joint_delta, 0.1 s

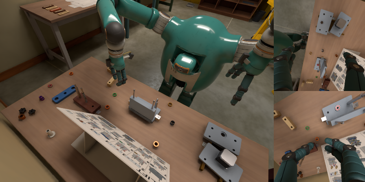R joints 116 70 -93 101 -69 85 162, 469 -221 219, 1 -2 -100, 34 94 -1, 28, tips 0 -23 146, 12 22 147, -12 22 147. L joints 113 84 -61 122 -55 104 83, 318 223 334, 1 0 -100, 98 22 1, 126, tips 0 75 145, 12 -74 147, -12 -74 147. Torso joints 471. Base. Camera 816 104 682, -56 -34 -75, -57 82 6

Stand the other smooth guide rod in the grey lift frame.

R498504499495499500501499t500501500i500499500m500500500 L500499500500500500501500 B500500500
